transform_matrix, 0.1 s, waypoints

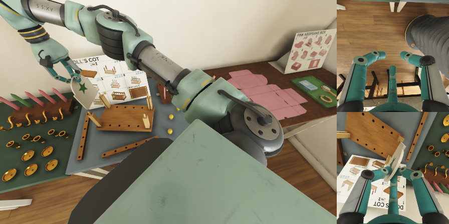R 621 -53 305, -4 -3 -100, 75 66 -5, 2, tips 0 -11 146, 6 6 144, -5 6 144. L 340 371 324, 0 0 -100, 0 -100 0, 38, tips 0 27 147, 23 -14 147, -23 -13 147. Base. Head -46 54. Camera 77 -49 606, 40 -42 -81, -72 -70 0
right matrix: -0.665 0.746 -0.038 0.621 0.747 0.664 -0.032 -0.053 0.001 -0.049 -0.999 0.305; gripper: 0.002; thumb: 0.000 -0.011 0.146; index: 0.006 0.006 0.144; middle: -0.005 0.006 0.144
left matrix: 1.000 0.001 -0.002 0.340 0.001 -1.000 -0.001 0.371 -0.002 0.001 -1.000 0.324; gripper: 0.038; thumb: 0.000 0.027 0.147; index: 0.023 -0.014 0.147; middle: -0.023 -0.013 0.147
base: 0.000 0.000 0.000
head: -0.799 0.948

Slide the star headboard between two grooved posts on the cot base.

right matrix: -0.665 0.746 -0.037 0.621 0.747 0.664 -0.032 -0.053 0.001 -0.049 -0.999 0.294; gripper: 0.000; thumb: 0.000 0.005 0.137; index: -0.008 -0.005 0.134; middle: 0.008 -0.005 0.133
left matrix: 1.000 0.001 -0.001 0.340 0.001 -1.000 0.000 0.370 -0.001 0.000 -1.000 0.325; gripper: 0.037; middle: -0.023 -0.014 0.147
base: 0.000 0.000 0.001
head: -0.783 0.949
